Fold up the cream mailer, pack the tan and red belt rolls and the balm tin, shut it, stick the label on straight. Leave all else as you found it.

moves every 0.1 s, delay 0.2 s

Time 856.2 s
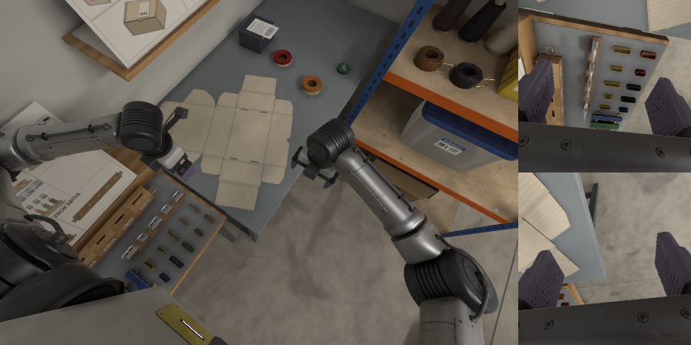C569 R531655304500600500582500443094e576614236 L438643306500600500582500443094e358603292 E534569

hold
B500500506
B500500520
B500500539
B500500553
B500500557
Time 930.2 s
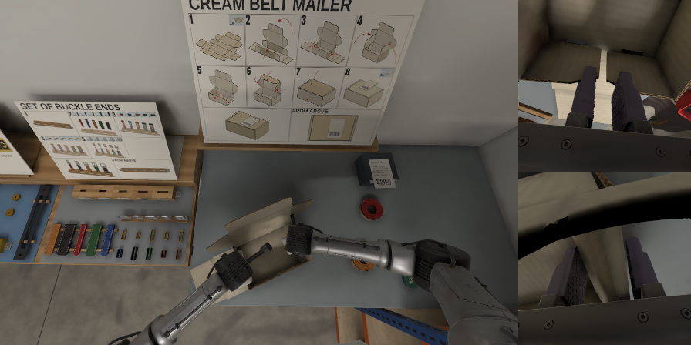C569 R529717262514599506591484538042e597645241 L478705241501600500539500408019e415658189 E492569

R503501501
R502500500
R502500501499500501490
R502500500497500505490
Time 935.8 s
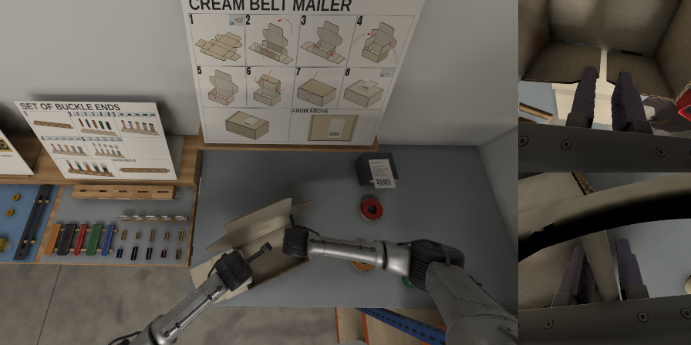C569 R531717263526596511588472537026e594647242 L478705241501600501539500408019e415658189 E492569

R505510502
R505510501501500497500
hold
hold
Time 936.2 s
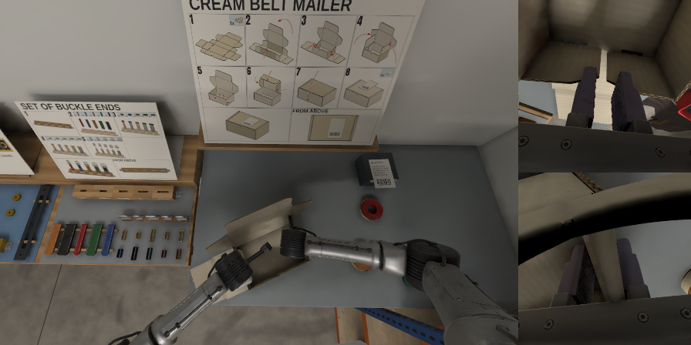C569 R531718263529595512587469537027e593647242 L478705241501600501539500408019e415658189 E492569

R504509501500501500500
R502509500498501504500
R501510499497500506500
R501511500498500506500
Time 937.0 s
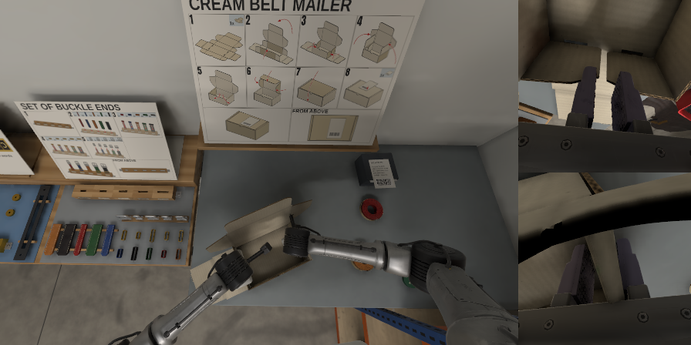C569 R530718263521597509590477537027e595646241 L478705241501600501539500408019e415658189 E492569

L494488497500495501540
L488474495500489500540
L486477493500481499540
L485491493499474499540
L485499493499471499540
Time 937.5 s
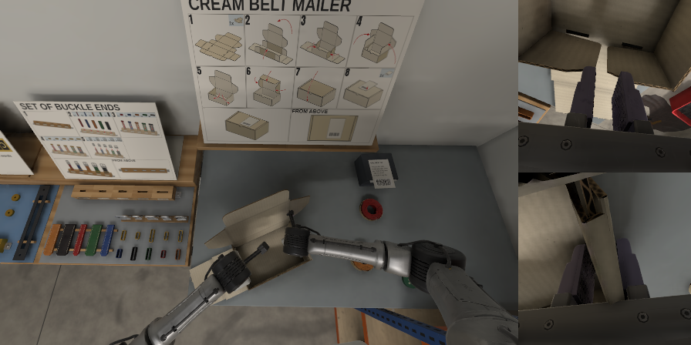C569 R530718263521597509590477538026e595646241 L476700240501600501546500411020e414658187 E492569

L485500494499470499540
L485501493499470498539
L485501493500471499500
L485501493500471499500
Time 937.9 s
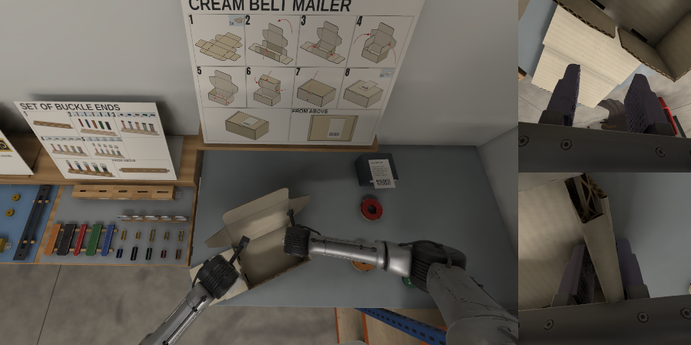C569 R530718263521597509590477538026e596646241 L470698238502600500577498436052e415657176 E492569

L485501494500471499500
L485501493499471499500
L485502493499471499500
L484504493500471499500
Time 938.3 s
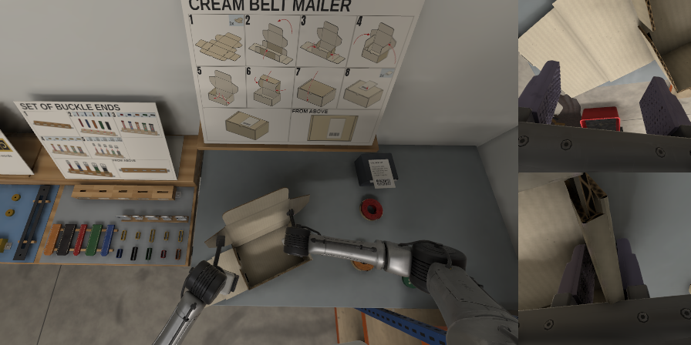C569 R530718263521597509590477538026e596646241 L464698235505600501596496474082e419655165 E492569

L483508493500471499500
L480518492499473500500
L479529491499476500500
L480541491499485501500
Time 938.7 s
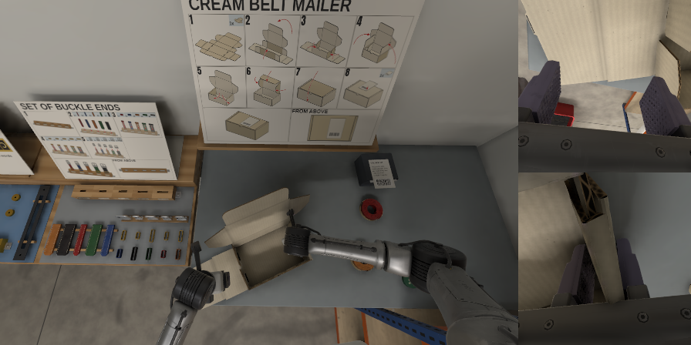C569 R530718263521597509590477538026e596646241 L456701232506600502597494522082e426652153 E492569

L482546492499495502500
L488532496500500502500
hold
hold
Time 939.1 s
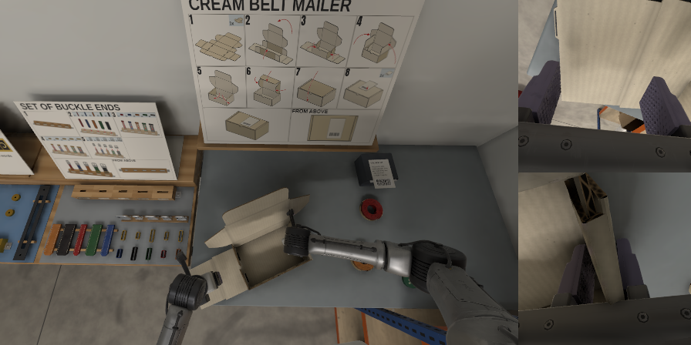C569 R530718263521597509590477538026e596646241 L449716229504600501592496539082e427651151 E492569

hold
R501506500500499500500 L500500499
R501502499500498501490
R500500499498498505490
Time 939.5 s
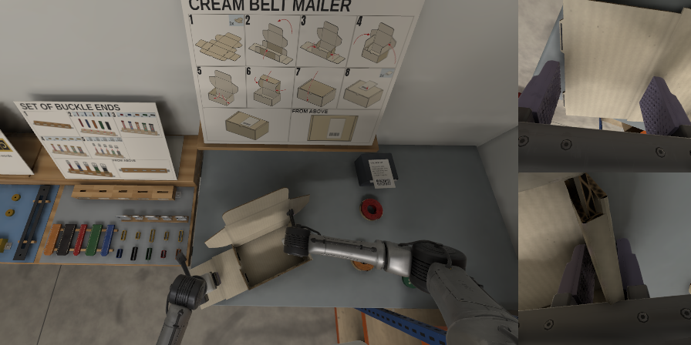C569 R530718263521597509590477538026e596646241 L448719229504600502592496538082e426651151 E492569

R499500499496499508480
R500500500496500509500
R499501499497500508500
R499501499497500507500
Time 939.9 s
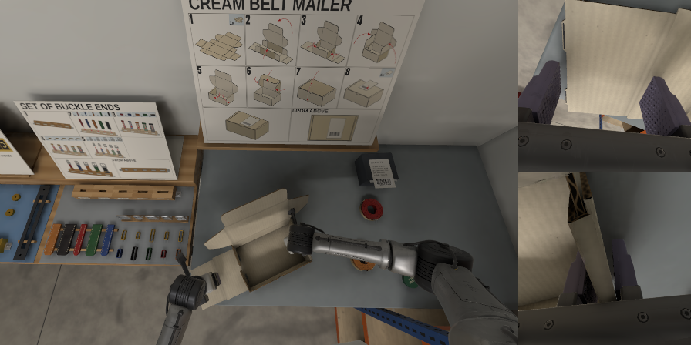C569 R530717263514599506591485540017e598645241 L448718228504600502592496538082e426651151 E492569

R499501499497500506500e506495502
R500502500
hold
hold
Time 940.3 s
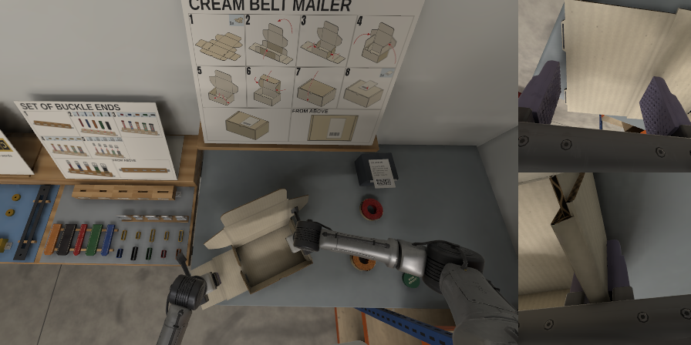C569 R529717263502600501592498540009e602643240 L448719228504600502592496538082e426651151 E492569

R501504500
R501506500502500497507
R501509501502500496500
R502511501502500495500
R502513501
R502514500502500496507
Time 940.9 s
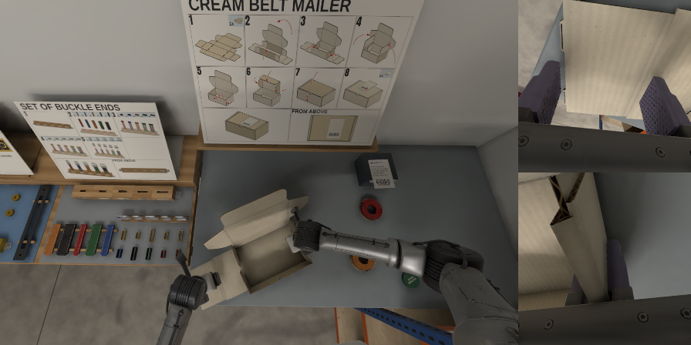C569 R529717263502600501592497540010e602643241 L448719229504600502592496538082e426651151 E492569

hold
hold
R501512500
hold
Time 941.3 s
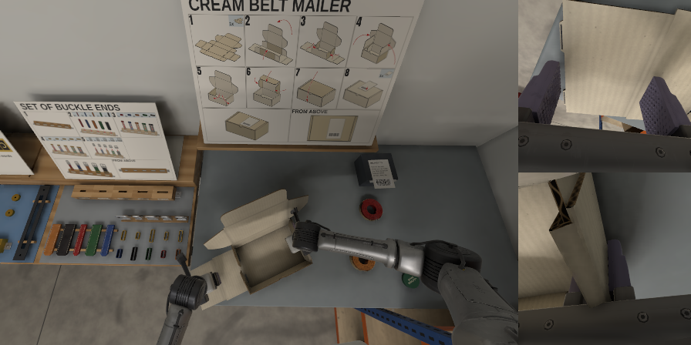C569 R529718263504600502592496540011e601644240 L448719229504600502592496538082e426651151 E492569

R501512500501500497508
R501513500
R501515500
R502517500
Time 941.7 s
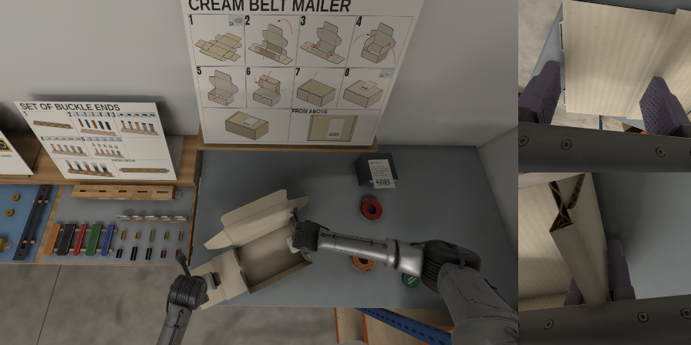C569 R529718263504600502591495540012e601644241 L448719229504600502592496538082e426651151 E492569

R502519500
R502520500
hold
R502516500
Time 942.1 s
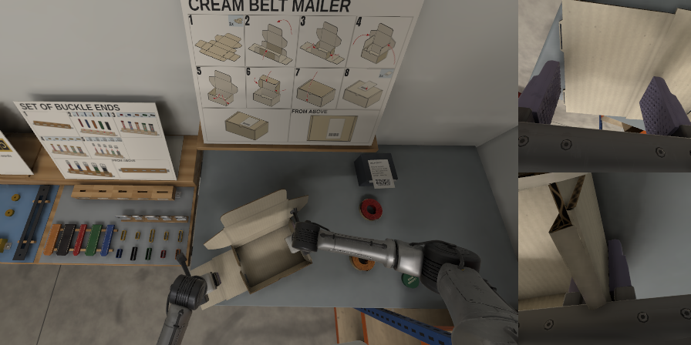C569 R529719263504600502591495540012e601644240 L448719229504600502592496538082e426651151 E492569

R501511500501500497508
R501509500
R501509500
R501509500501500498500
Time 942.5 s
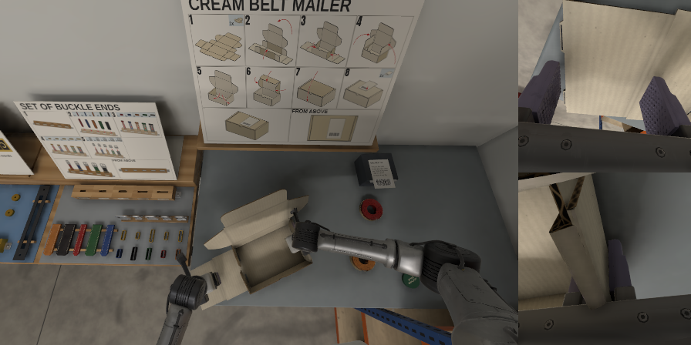C569 R529718263505600502591495540012e601644240 L448719229504600502592496538082e426651151 E492569

hold
hold
hold
L506479502500499500470
L514459504500500499500
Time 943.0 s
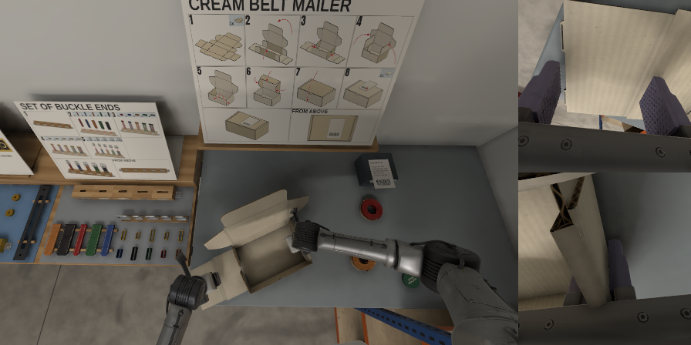C569 R529718263505600502591495540012e601644240 L448719229504600502592496538082e426651151 E492569

L519455506501508498500
L519464507501517499500
L518476507500524500500
L517487506500527501500
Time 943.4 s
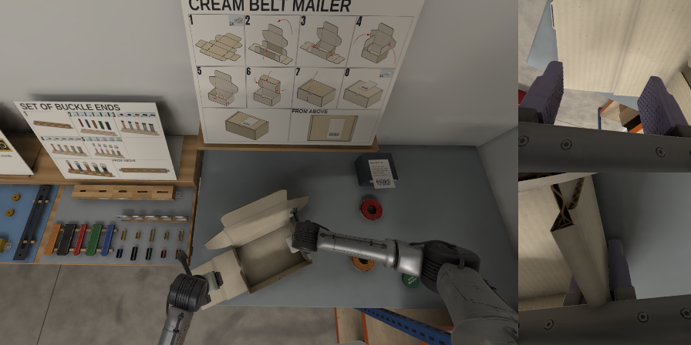C569 R529718263505600502591494540012e601644240 L454704230505600502595494531067e427651152 E492569

L515494506500528501500
L514497506500528501500
L513499506500528501500
L512499506501528501500
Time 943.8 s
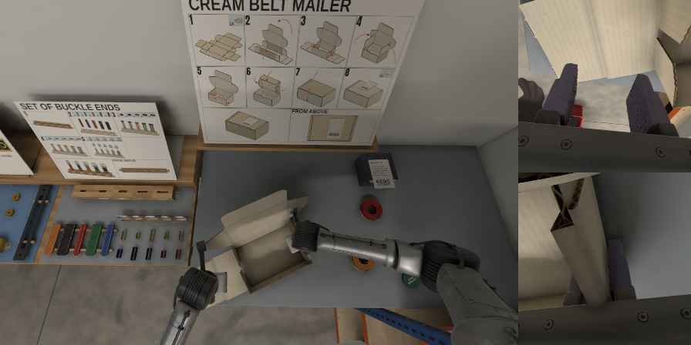C569 R529718263505600502591494540012e600644240 L461699233504600501600496493052e421654161 E492569

L512499506501528501500
L512500506500528502500
L513500506500528502500
L513500506500528501500
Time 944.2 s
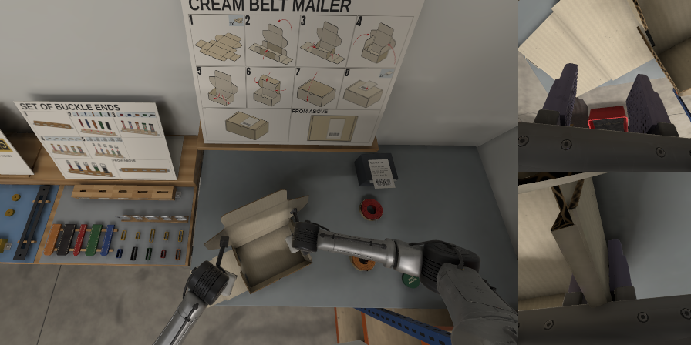C569 R529718263505600502591494540012e600644240 L466698235503600501591498458052e417656169 E492569

L512500505500528501500
L513501506501527501500
L515504507501526501500
L517508507500523501500
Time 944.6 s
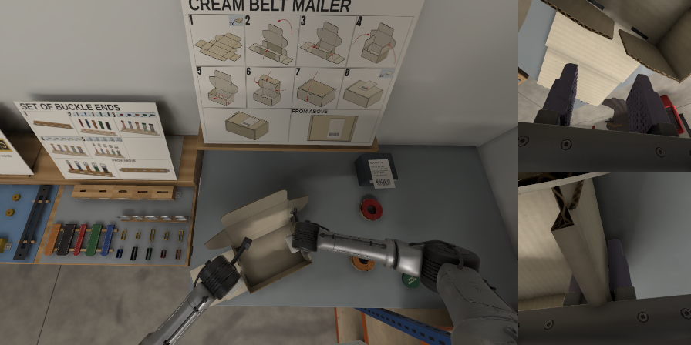C569 R529718263505600502591494540012e600644240 L472698238500600500563500422052e414658182 E492569

L511506505500514501500
hold
hold
hold
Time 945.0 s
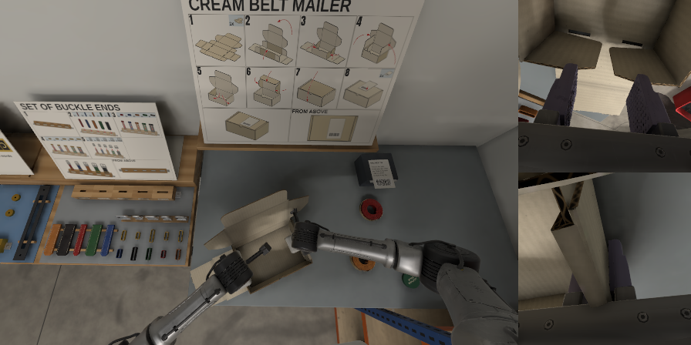C569 R529718263505600502591494540012e600644240 L478701241499600501540501408052e415658189 E492569

hold
hold
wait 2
R501509499501500499490 L499505499500500499497
R501508499501500499510 L499509499499500499493
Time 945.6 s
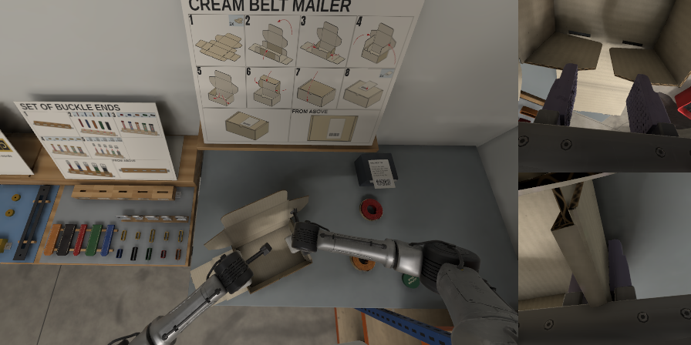C569 R529718263505600502591494540012e600644240 L478701241499600501540501408052e415658189 E492569

R501504499500500500500 L499510499
R500500498 L500509499499500499492
R500499498 L500506499
L500505498498500499497
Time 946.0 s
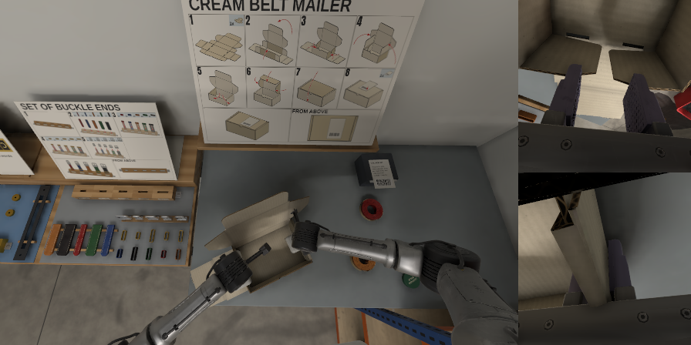C569 R529718263504600502592495540011e601644240 L478704241500600500540500408041e415658188 E492569

R500501499500500499491
L500504498498500499497
L500505498497500499500
L500505498496500499500
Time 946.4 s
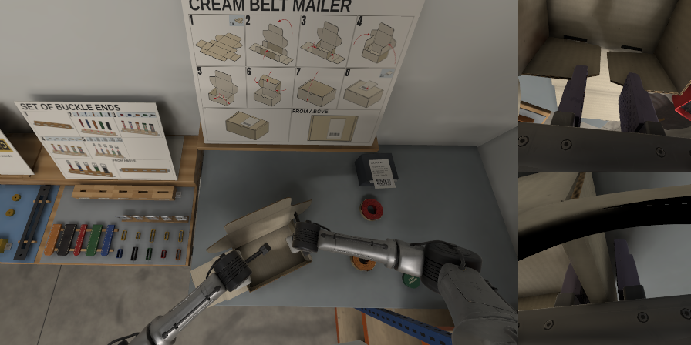C569 R530718263505600502592495540022e601644240 L478704240501600499540498408035e415658188 E492569

R500501499500500500500 L500505498496500499500
L500505498497500499500
L500506498497500499500
hold
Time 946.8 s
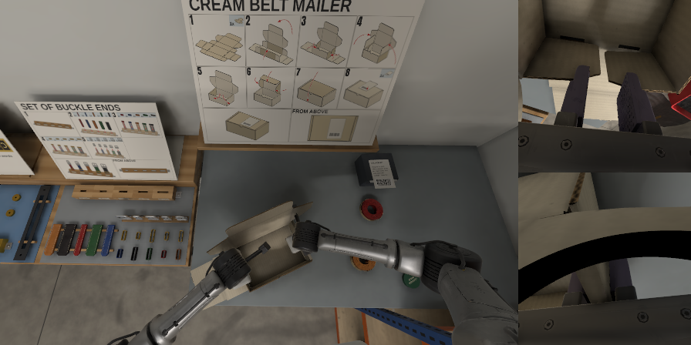C569 R530718263505600502592495540013e601644240 L478705240503600495540494408031e415658189 E492569

hold
R502501500502501496511
R504501501504501491500
R503501501505500489500
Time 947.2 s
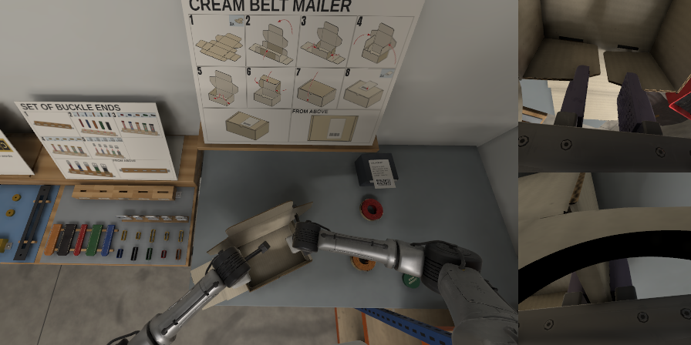C569 R530718263505600502592494540013e601644240 L478705240504600494540493409031e415658189 E492569

R502502500505500489500
R501505500
R499508499502500496500
R500509499 L499506497
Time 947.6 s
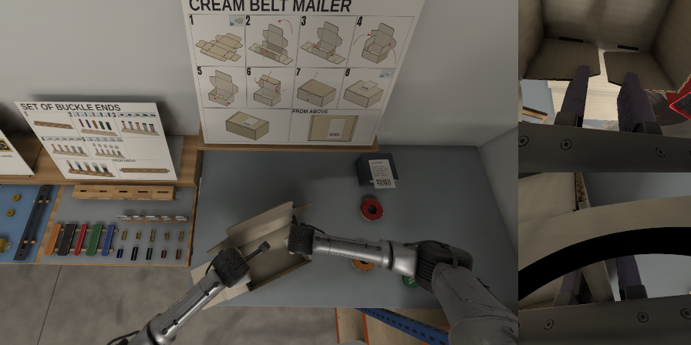C569 R531718263518598507590481539024e597645241 L478705240504600494540493409031e415658189 E492569

R499511499
hold
hold
hold
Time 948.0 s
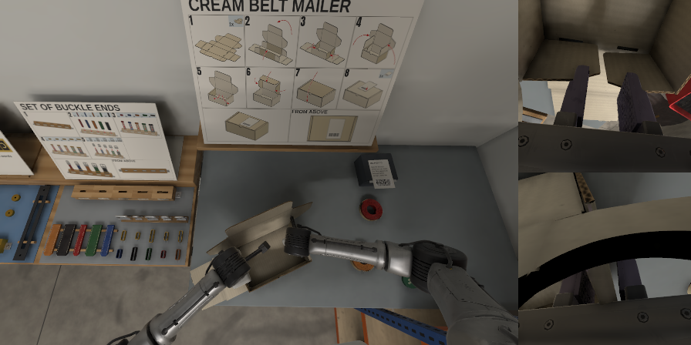C569 R531718263520597509589478539024e596646241 L478705240504600494540493409032e415658189 E492569

L493490496502494502540
L487477494505488503540
L484479494504480502540
L484491494501474500540
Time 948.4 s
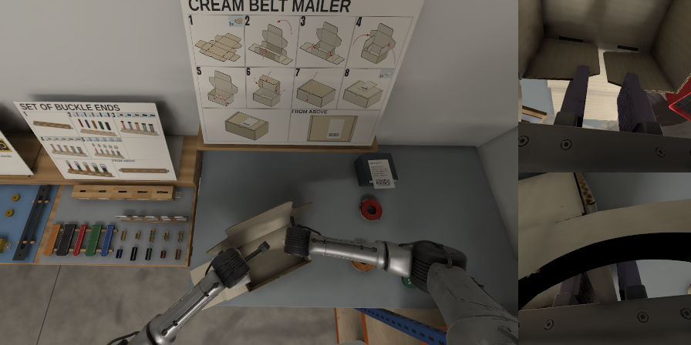C569 R531718263520598509589478539024e596646241 L477703240503600496543495410032e414658188 E492569

L485499493499471499540
L485500492499471499533
L484500493499471499500
L484501493499471499500
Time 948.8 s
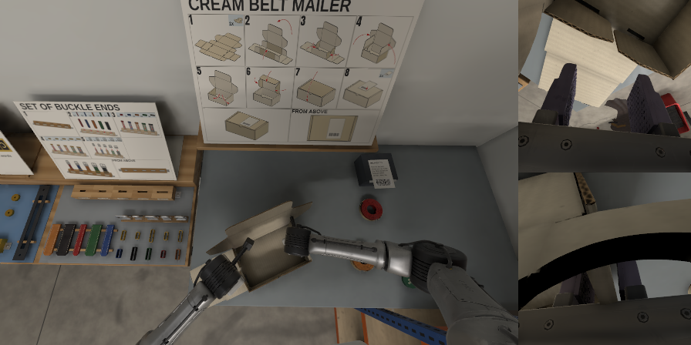C569 R531718263520598509589478539024e596646241 L471698238503600499571498429058e414657178 E492569

L484501493500471499500
L484501493500471499500
L484501493499471499500
L485502493499471499500
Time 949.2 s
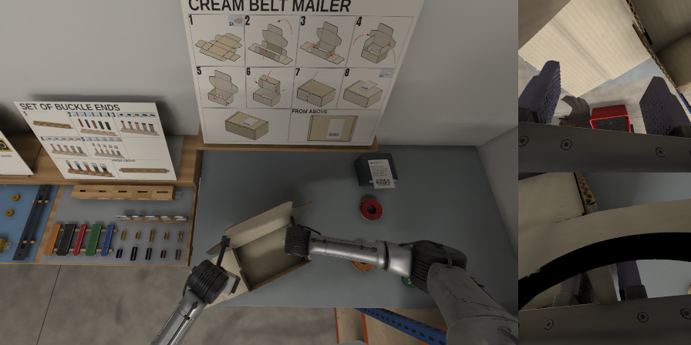C569 R531718263520598509589478539024e596646241 L465698235505600500594496465082e417655167 E492569

L483504492499471500500
L482508492499471500500
L480518491500473500500
L478529490499476501500
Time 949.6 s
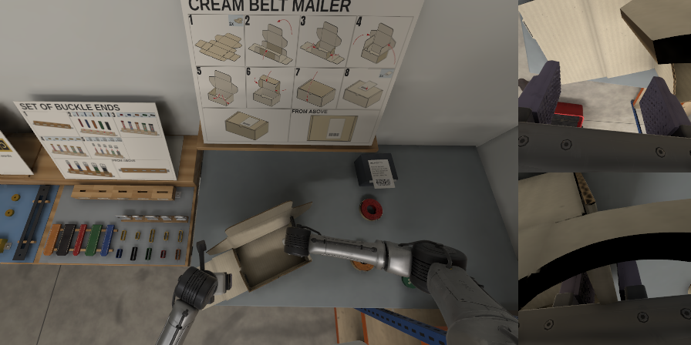C569 R531718263520598509589478539024e596646241 L459699232506600501600494507082e423653157 E492569

L479541491499486502500
L482545493499495502500
L488531495
L494511497
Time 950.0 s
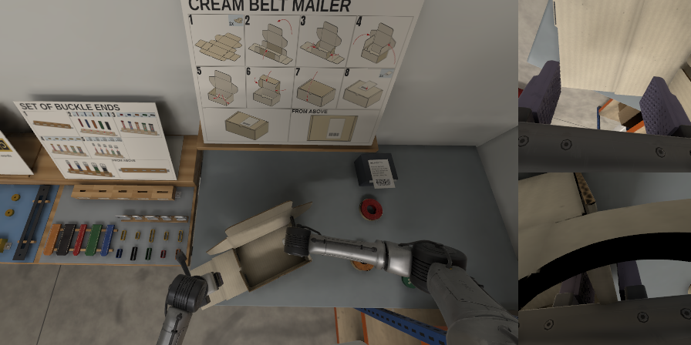C569 R531718263520597509589478539024e596646241 L450714228505600501592495540082e427650151 E492569

hold
hold
L500506500500500501500
L500513500501500501500
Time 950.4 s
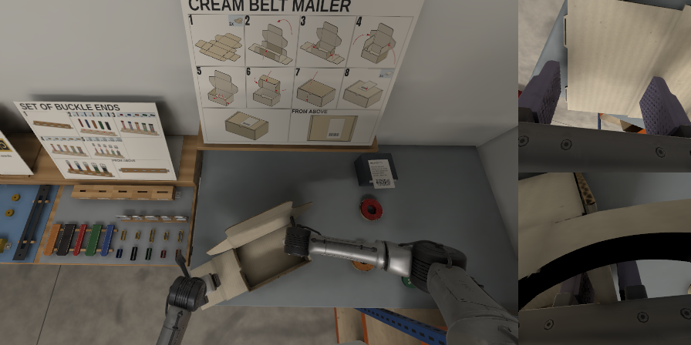C569 R531718263521597509589478539024e596646241 L448719227504600501592496540082e426650151 E492569

L500514500
L499512500500500500493
L500507501
L501508501500500500488
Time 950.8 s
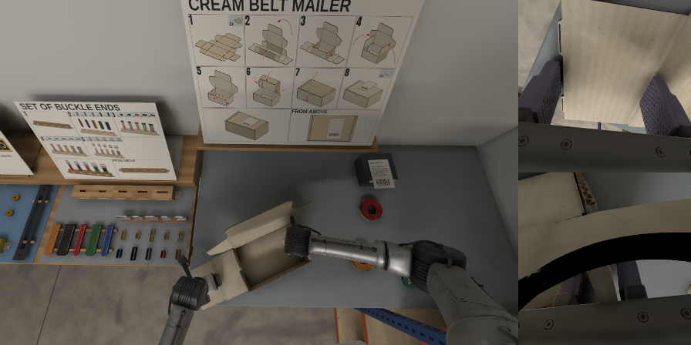C569 R531718263521597509589478539024e596646241 L448723227503600502592496540082e427651151 E492569

hold
R500509499
L501508501
hold
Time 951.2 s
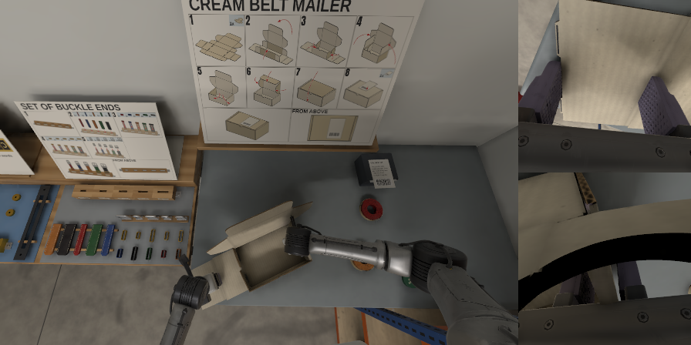C569 R531718263520598509590478539024e596646241 L448723228503600501592497540075e427651152 E492569

hold
hold
L502508502501500500506
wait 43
L503506502499500503500
L503505502497500507490
L503503502496500511500
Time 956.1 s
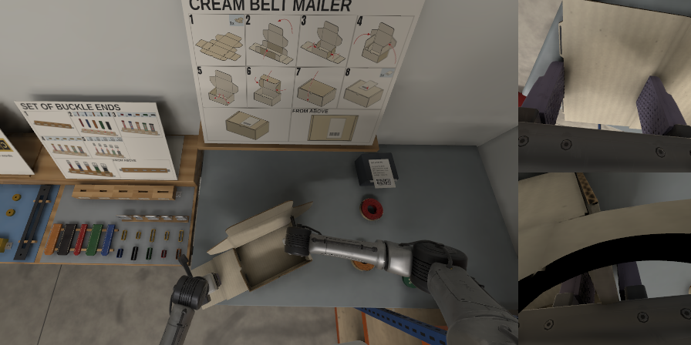C569 R531718263520598509590478539024e596646241 L448723228503600501592497540074e428651152 E492569

L503502502494500513500
L504501502493500516500
L505500502492500518500
L506500503492500519500
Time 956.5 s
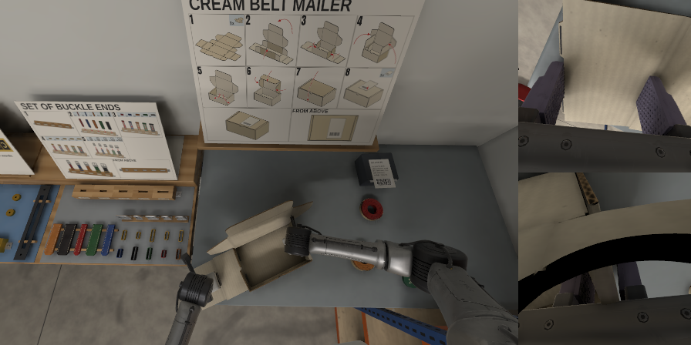C569 R531718263520598509590478539024e596646241 L448722228491600496591510540074e431652154 E492569

L506500503492500518500
L507501503492500518500
L507502503492500518505
L508503503492500518500
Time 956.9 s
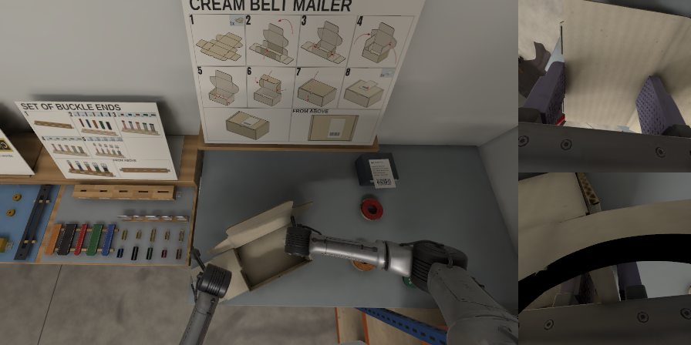C569 R531718263520598509590478539024e596646241 L449718228463592484584540537073e440656162 E492569

L507502503493500514490e519505517
L499496499500500498500e515496490
L490489495508500481500e499489467
L485486493512500472484
